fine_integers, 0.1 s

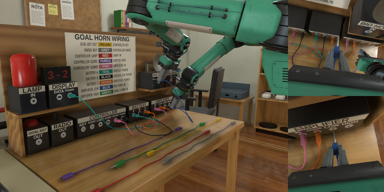R 668 -137 51, 49 -1 -87, -2 -100 0, 14. L 640 20 223, 51 0 -86, -2 -100 -1, 14. Base. Camera -57 955 359, 64 -74 -19, -76 -65 0
66763,-13696,5079,30320,-315,7945,1375,64025,2024,22304,-30286,315,-8256,1375,0,0,0

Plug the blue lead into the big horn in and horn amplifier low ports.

67454,-13683,4846,30330,-310,7992,0,64023,2009,22307,-30288,317,-8251,0,-4,-1,-1
